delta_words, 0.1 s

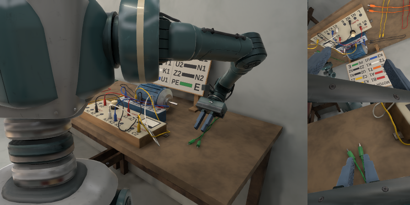R 181 402 752, -53 64 -55, -72 1 70, 20. L -402 55 866, 43 85 30, -15 -26 95, 110. Base. Camera 456, 0 37 93, 100 0 0

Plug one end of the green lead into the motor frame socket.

R left 4 down 1 near 3 L right 0 B500500500
